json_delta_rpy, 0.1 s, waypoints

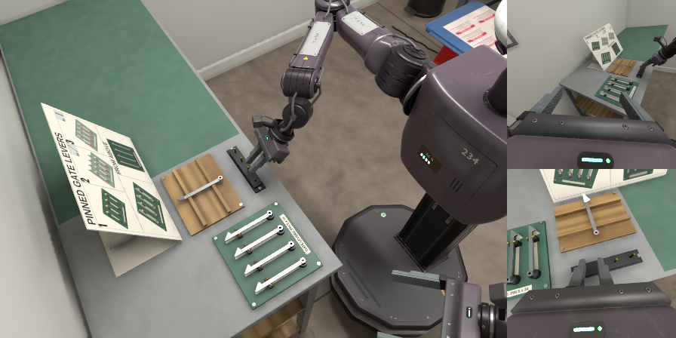R 436 -336 68, 65 -10 -75, -16 -99 -1, 22. L 433 174 308, 62 -70 -36, -78 -56 -28, 110. Base. Camera 661 210 951, -21 -50 -84, -87 48 -7

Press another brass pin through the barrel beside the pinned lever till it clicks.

{"right": {"position": {"x": -0.8, "y": -13.9, "z": 0.2}, "rotation": {"roll": -0.3, "pitch": -0.4, "yaw": -0.9}}, "left": {"position": {"x": 0.6, "y": 0.9, "z": -0.4}}, "base": {"forward": 0.2, "left": -0.2, "turn_left": 0.0}}
